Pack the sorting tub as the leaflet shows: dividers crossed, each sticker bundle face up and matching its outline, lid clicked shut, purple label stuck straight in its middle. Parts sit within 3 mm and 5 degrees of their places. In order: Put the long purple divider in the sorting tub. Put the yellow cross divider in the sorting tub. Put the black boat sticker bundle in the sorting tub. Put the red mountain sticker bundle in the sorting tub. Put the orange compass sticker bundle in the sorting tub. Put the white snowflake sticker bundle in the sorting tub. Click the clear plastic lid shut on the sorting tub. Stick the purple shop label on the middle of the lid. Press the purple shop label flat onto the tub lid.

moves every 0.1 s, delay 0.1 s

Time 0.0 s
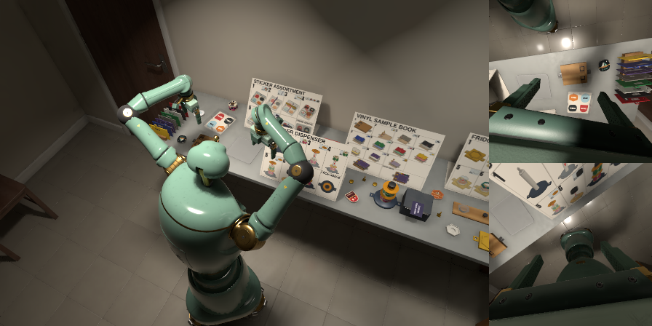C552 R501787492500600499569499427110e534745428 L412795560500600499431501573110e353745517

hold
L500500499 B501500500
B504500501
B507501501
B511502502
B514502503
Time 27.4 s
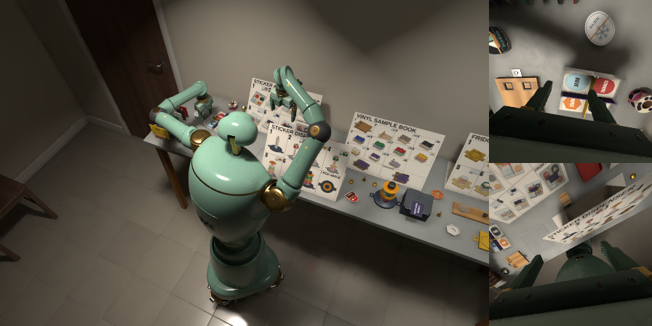C552 R525773533500600499573499431110e555737469 L414845613500600500565500576077e367791562

L448505462499506500500e469504445
L449506461499506500500e475505444
L453505464499506500500e481507447
L459505468499505500500e487509452
L466505473499504501500e492506461
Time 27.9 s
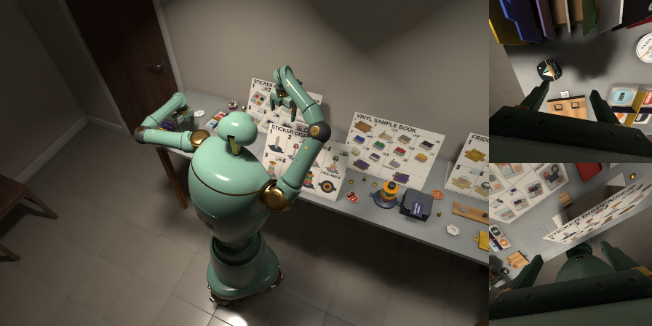C552 R525772533500600499573499431110e556737469 L385848591500600500574499567077e351795527

L473504478499503501500e496506470
L485502488e498504483
L495500496500501500500
L499500499
hold
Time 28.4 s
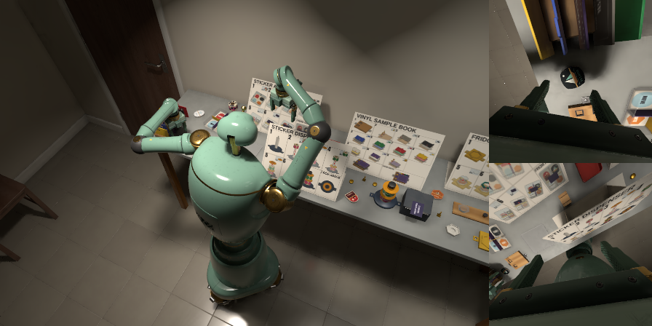C552 R525773533500600499573499431110e555737469 L378849585500600500576500565077e350797519

L500501500
L501511502500501500500
L501522504500502500500
L501525503500502500500
L501523501e502514501
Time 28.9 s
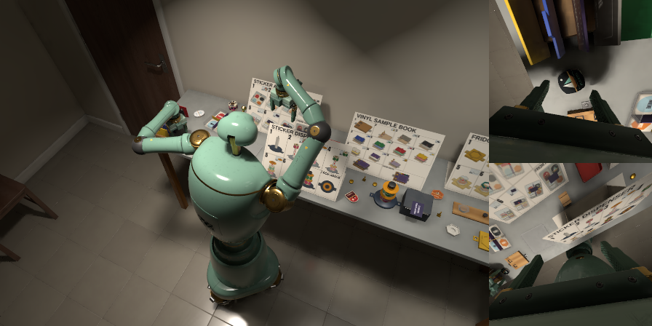C552 R525773533500600499573499431110e556737469 L378857586500600500578500563077e350801520

L501520500500501500500e502513501
L500516500e502511501
L500509500
hold
hold
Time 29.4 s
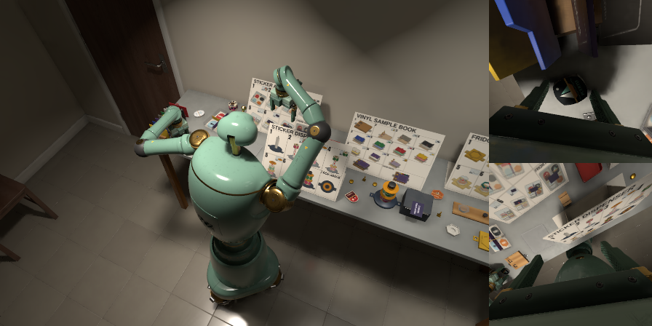C552 R525773533500600499573499431110e555737469 L378864587500600499578501562077e351805520

L500499499500500500478
hold
L500500500
hold
hold
L500500500500500500490
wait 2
L500487500
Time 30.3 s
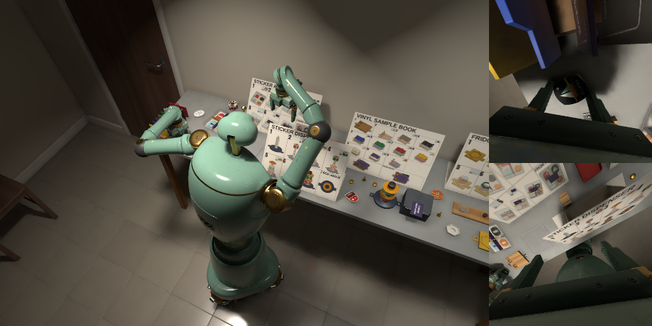C552 R525773533500600499573499431110e555737469 L378864586500600499578501562062e351805520

L501473500500498500500
L508465503500491500500e498479507
L516464508500482500500e500476516
L525475513500473500500e503475526
L531487515500466499500e505479529
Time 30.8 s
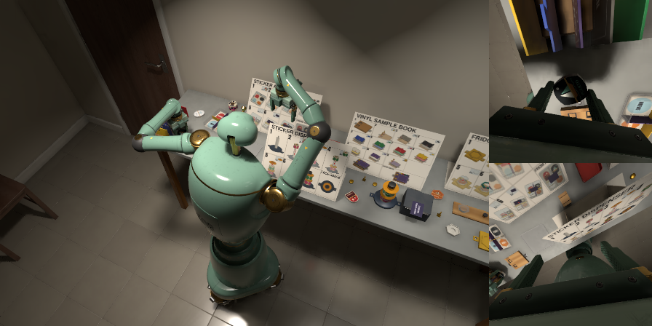C552 R525773533500600499573499431110e555737469 L382850588500600500569500573062e350796524

L533493516500464499500e508484532
L533495516501464500500e510487532
L533496516501464500500e512490532
L533497516501464499500e514493532
L533498516501464499500e515495531
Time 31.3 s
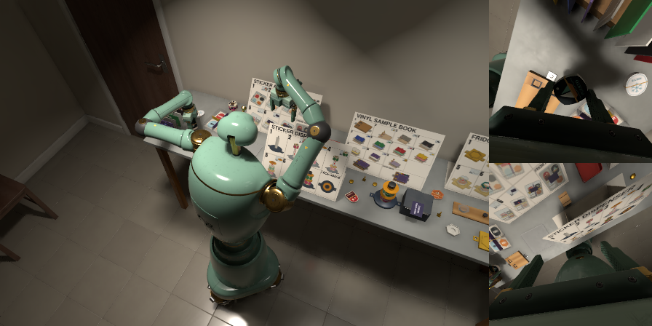C552 R525773533500600499573499431110e555737469 L400846597500600500508500600062e355787541

L532500516501463500500e517497531
L532501515500464500500e518501530
L533502516501464499500e519505529
L533502516501464499500
L532503515501464499500
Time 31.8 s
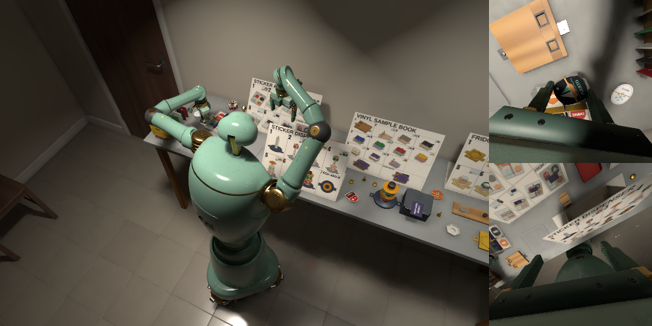C552 R525773533500600499573499431110e555737469 L418847607500600500442500582062e364787559

L532504516501464500500
L532505516501463500500
L533505516501463499500
L532505515501465499500
L527505513501470500500
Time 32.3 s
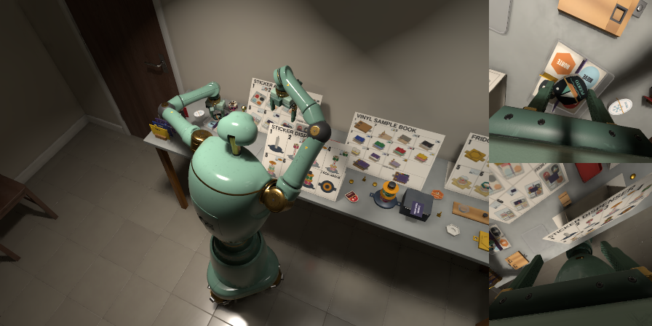C552 R525773533500600499573499431110e556737469 L436849616500600500403500525062e378792573

L522504511501474500500
L519503509501478499500
L517503508501481499500
L510502504501489500500
L503500501
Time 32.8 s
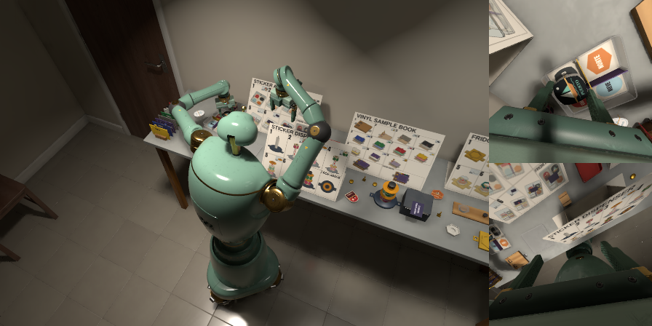C552 R525773533500600499573499431110e556737469 L449852622500600500403500475062e390797581

hold
hold
hold
L500502499
L500504498
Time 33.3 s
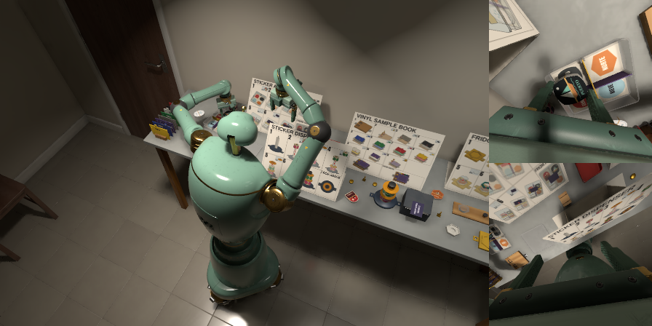C552 R525773533500600499573499431110e556737469 L449853623500600500403500474062e390797581

L500504498
L500504498
L500505499
L500505499500501500500
L500505499
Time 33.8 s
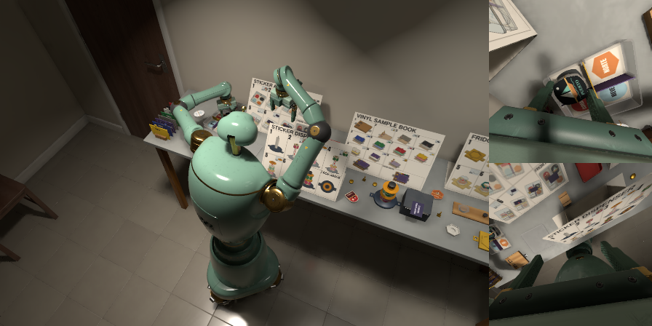C552 R525773533500600499573499431110e556737469 L449856622500600500403500475062e390798581

L500505499
L500504500
L500504500
L500505499
L500505499
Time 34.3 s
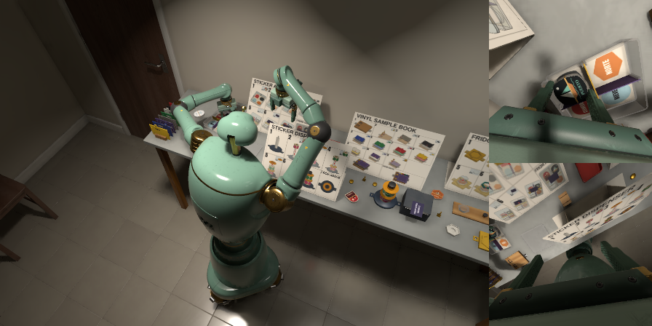C552 R525773533500600499573499431110e556737469 L449859622500600500403500475062e390798581

L500504500
L499504500
L499505500
L500505499
L500505499
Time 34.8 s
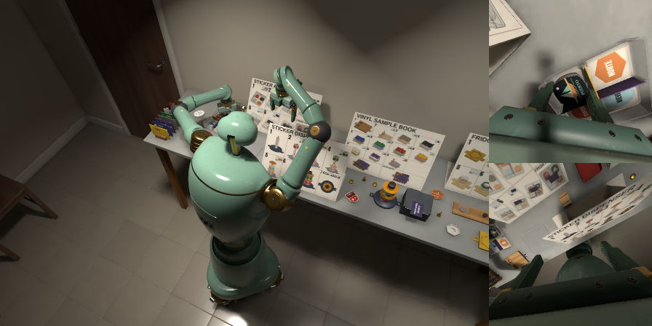C552 R525773533500600499573499431110e556737469 L449861622500600500403500475062e390799581

L500505499
L500504500
L500504500
L500499499
hold
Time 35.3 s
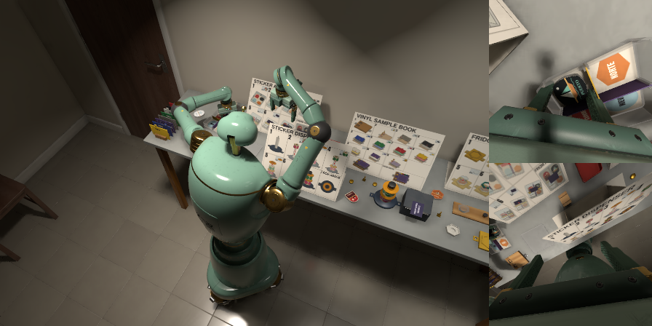C552 R525773533500600499573499431110e556737469 L449863622500600500403500475062e390800581

hold
L500499500
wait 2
L500500500500500500510
L499500500500500500503
hold
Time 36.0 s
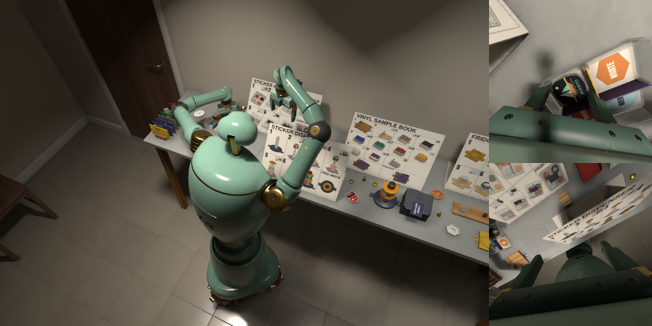C552 R525773533500600499573499431110e556737469 L449863622500600500403500475065e390800581

hold
L500499499
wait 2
L500495500
L500490500
L500484500
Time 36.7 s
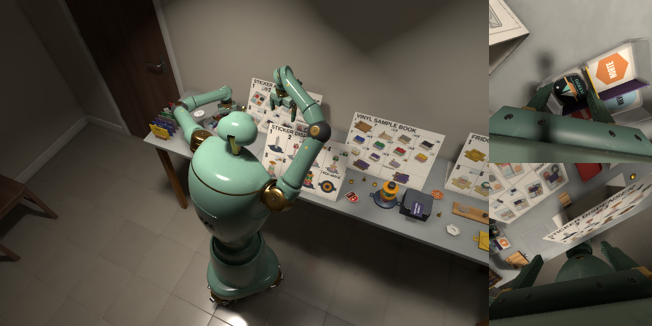C552 R525773533500600499573499431110e556737469 L449861622500600500403500475065e390799581

L500480499
L499474499
L499467500500500500497
L500459500
L500455499
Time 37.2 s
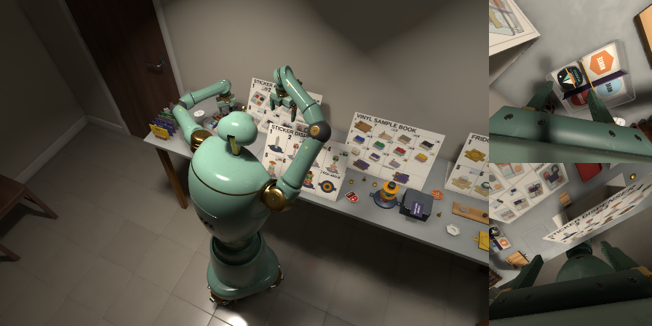C552 R525773533500600499573499431110e556737469 L449845622500600501403500475062e389795581

L500462499
L500473500
L500486500
L500495500
hold
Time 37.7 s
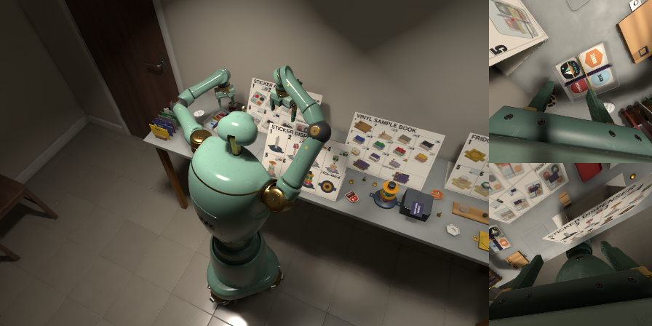C552 R525773533500600499573499431110e556737469 L449833622500600500403500476062e391793582

hold
hold
B500498501
B499495503
B497490505
B496484507
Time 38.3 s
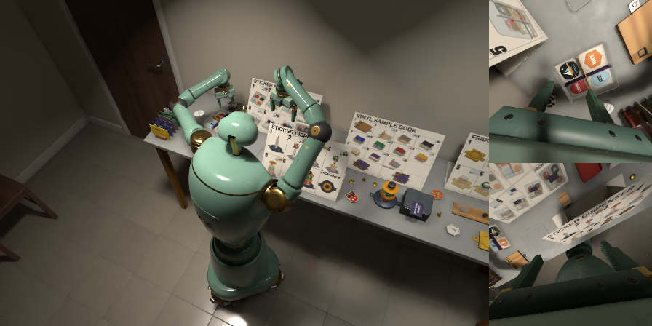C552 R526773532500600499573499432110e557737468 L449833620500600500403500475062e391793579

B496480510
B495475513
B493470515
B492466517
B492462519
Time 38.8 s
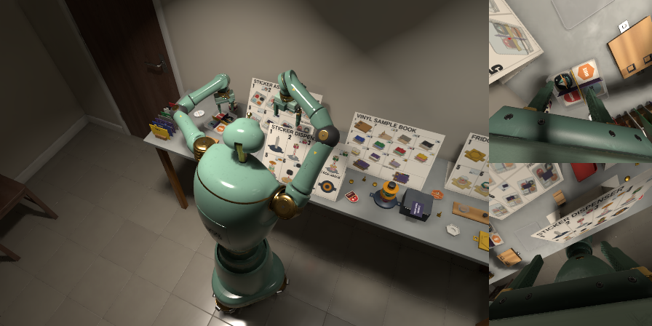C552 R530773523500600499577499436110e565737461 L449833607500600500405500470062e394793564

B491458521
B490454523
B489450525
B489448526
B489445527
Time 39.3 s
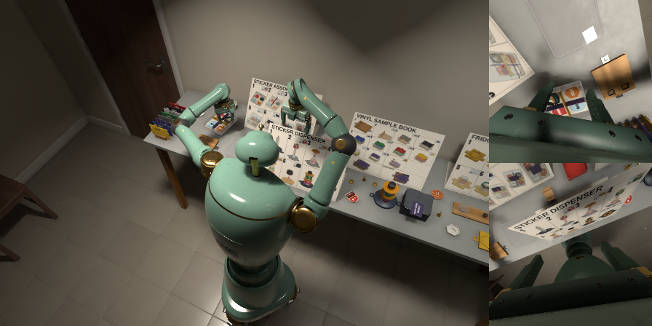C552 R538773509500600499582499442110e576737452 L451833587500600500407500462062e398793542

B488442529
B487440530
B487439530
B487438531
B487437532
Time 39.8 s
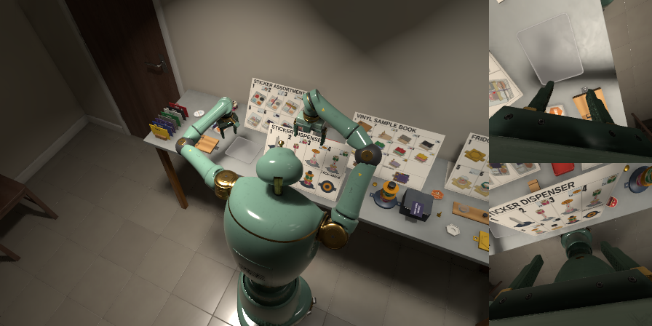C552 R553773489500600499588499453110e599737436 L457833555500600500413500451062e411793501

B487436532
B487435532
B487436531
B487438531
B487439531
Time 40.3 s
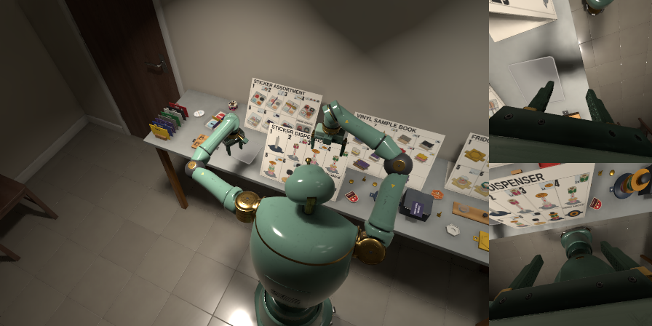C552 R569773474500600499593499463110e618737427 L465833528500600500419500442062e424793473

B488440530
B488441529
B488444528
B489447527
B490450525
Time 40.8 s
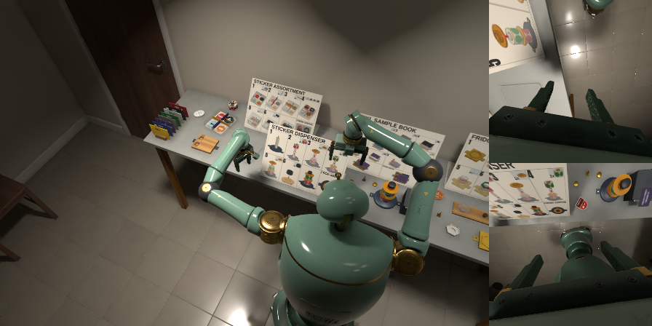C552 R586773460500600499596499474110e640737418 L477833502500600500426500433062e442793443

B490452523
B490456521
B491461520
B492465518
B493469515
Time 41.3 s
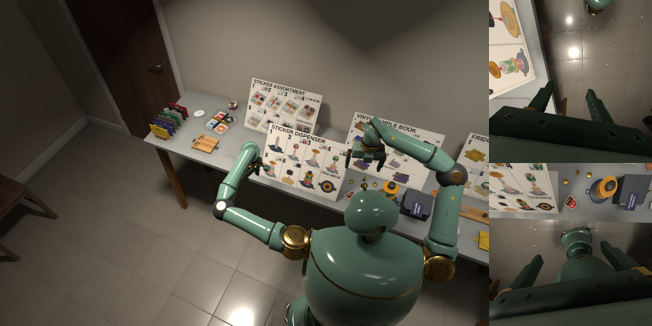C552 R599772450500600499598499482110e658737414 L487833484500600500432500427062e458793421

B494473513
B495478511
B497483509
B498488506
B498493503
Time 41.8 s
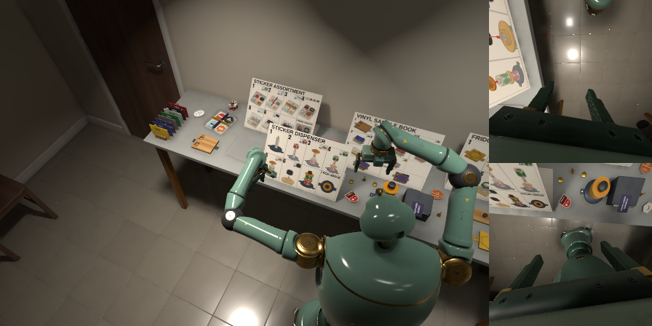C552 R606773446501600499599499486110e667737412 L493833475500600500435500424062e468793409

hold
hold
hold
hold
hold
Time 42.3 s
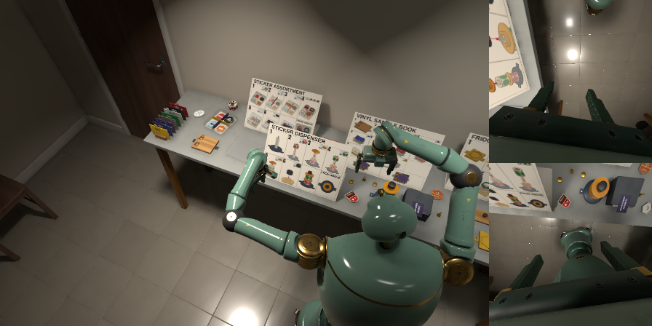C552 R607773446501600499599499486110e669737411 L494833474500600500435500424062e469793408

hold
hold
R514509498500506500460 L515501493500501500500
R528519495500511500500 L532502487500503500500
R539525495500515501500 L544501484500504500500
R543528496500518500500 L550502482500505500500
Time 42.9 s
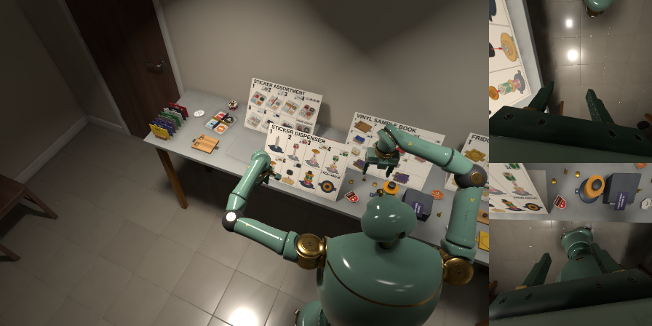C552 R613777445501600499598499478070e676739412 L500833471500600500434500425062e469793408

R547532497500520500500 L555505482500506500500
R550534499500521500500 L559506483500506499500
R552535501499522500500 L563506485500506499500
R552536504499522500500 L565506488500506500500
R551536507500522500500 L564507492500506500500
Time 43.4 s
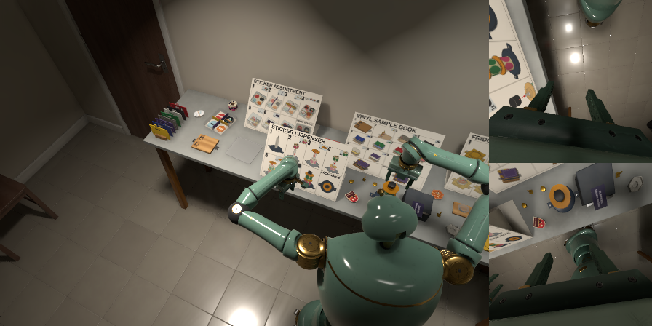C552 R642797445500600499580500440070e706755406 L534836462499600501425500433062e479794423

R550536509500522500500 L564508494500506499500
R550536511500522500500 L565508496500506499500
R550535513500522500500 L564508499500506499500e550507535
R550535516500522499500 L564510503500507499500e554510531
R549535518500522499500 L564511505500507499500e557510526
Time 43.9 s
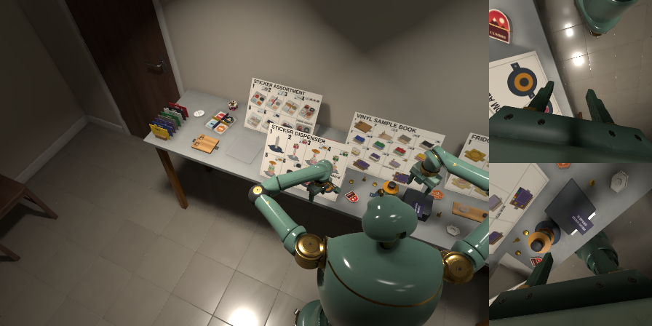C552 R667815451499600499551500414070e719766399 L566841460499600500419500441062e498795439

R548534520500522500500 L563510508501506499500e559509520
R548534521501522500500 L562510510501506499500e559510515
R547534523501521499500 L554510510500505500500e553510509
R545533524501521499500 L545509510500504500500
R541529524501519499500 L538507510501504499500
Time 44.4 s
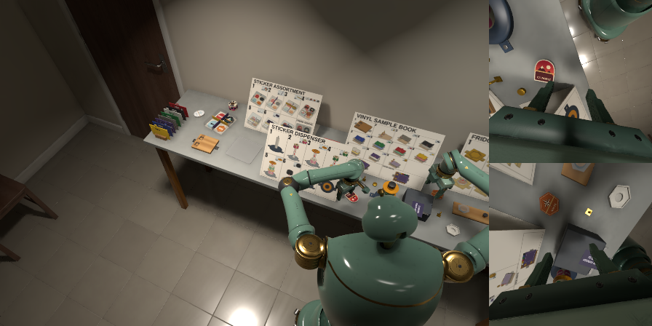C552 R694835462499600499512499401070e725777396 L599847465499600499413499451062e530800450

R537526522501517500500 L532505508501503499500
R529521518501514500500 L519503505501502499500
R520514514501510499500
R509506508
R501500503
